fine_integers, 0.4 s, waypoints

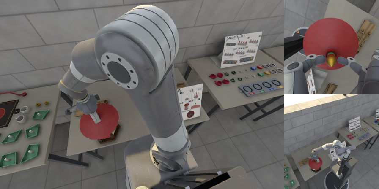R 391 298 1048, 2 1 -100, 96 26 2, 34, tips 0 -30 158, 30 125 157, 0 27 160, -30 124 157. Base. Camera 9 133 1680, 55 -19 -81, -33 -95 0
39126,29825,104828,18985,24889,304,3435,0,-3041,15801,3034,12468,15705,0,2725,15951,-3034,12440,15712,0,0,0

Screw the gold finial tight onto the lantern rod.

39044,29911,104812,7994,30333,221,3425,0,-2976,15790,3034,12420,15700,0,2754,15964,-3034,12407,15757,-3,6,0
